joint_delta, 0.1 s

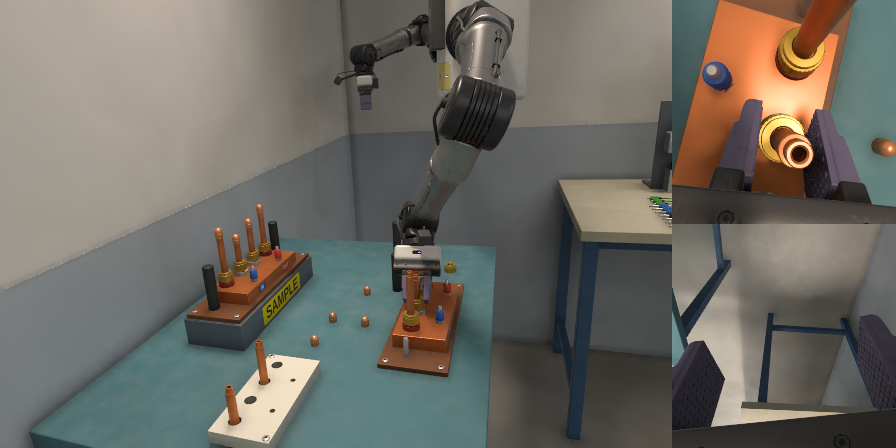R joints 5 102 -13 138 -87 76 -135, 308 -399 413, 0 0 -100, 0 -100 0, 94. L joints 34 69 -104 115 13 -85 -18, 219 470 76, 12 63 -76, 98 -17 1, 31. Torso joints 589. Base. Camera 291 1345 519, 9 -95 -30, -99 -7 -8

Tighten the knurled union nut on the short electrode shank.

R499499503499500502500500 L498541425516266610358490 B500500500
